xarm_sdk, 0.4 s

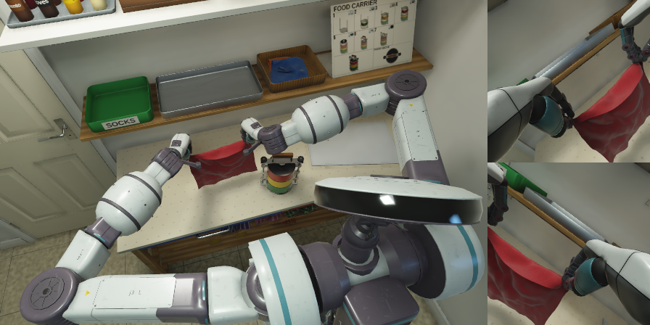R 661 93 1118, 28 4 -96, 95 15 28, 0, tips 21 55 152, 31 64 154, 5 64 155. L 656 353 1119, 28 -5 -96, -93 21 -29, 0, tips 20 -54 150, 30 -71 154, 6 -63 151. Base. Camera -86 286 2036, 57 -13 -81, -25 -97 -2
right.set_servo_cartesian([661.3, 93.2, 1117.9, 163.5, 0.0, 98.9])
right.set_gripper_position(0)
right.move_thumb(20.6, 54.9, 152.4)
right.move_index(31.4, 64.4, 154.2)
right.move_middle(5.1, 63.8, 154.5)
left.set_servo_cartesian([655.9, 353.3, 1118.8, -163.4, 0.5, -102.6])
left.set_gripper_position(0)
left.move_thumb(20.2, -53.7, 150.4)
left.move_index(30.0, -70.5, 154.4)
left.move_middle(6.2, -62.5, 151.4)
base.move(0.0, 0.0, 0.0)

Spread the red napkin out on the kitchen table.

right.set_servo_cartesian([661.1, 93.8, 1118.0, 163.5, 0.1, 98.9])
right.move_thumb(24.7, 78.2, 142.2)
right.move_index(29.3, 49.8, 147.8)
right.move_middle(6.3, 55.0, 149.8)
left.set_servo_cartesian([655.7, 354.0, 1118.7, -163.3, 0.4, -102.6])
left.move_thumb(23.9, -69.9, 143.8)
left.move_index(29.1, -53.8, 147.8)
left.move_middle(6.3, -61.4, 150.9)
base.move(-33.4, 66.8, 0.1)
